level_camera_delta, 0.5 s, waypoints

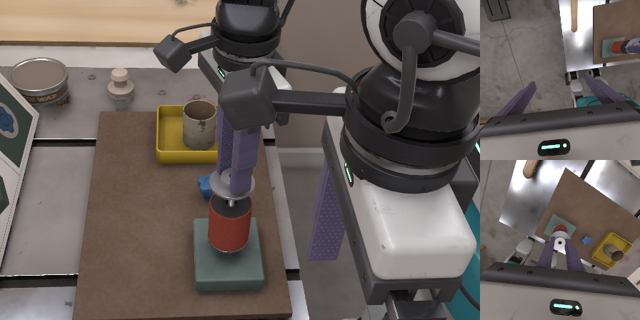R 27 507 527, 0 100 0, -43 0 90, 27. L 100 381 245, 0 100 0, -9 0 100, 128. Base. Camera 685, 5 68 73, 100 -7 0

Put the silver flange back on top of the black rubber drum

R501522500500500500473 B500500500
